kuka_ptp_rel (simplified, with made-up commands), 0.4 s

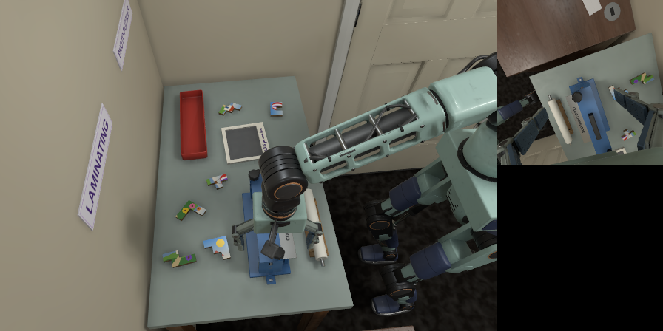R joints -33 44 -23 72 18 67 100, 598 202 193, 0 1 -100, 100 -3 0, 138. Torso joints 386. Base. Camera 654 500 925, -1 -58 -82, -100 5 -2

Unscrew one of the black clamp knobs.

PTP_REL {A1 -0.78, A2 0.17, A3 -1.15, A4 1.07, A5 0.98, A6 -0.92, A7 5.08}
GRIP(98.0)
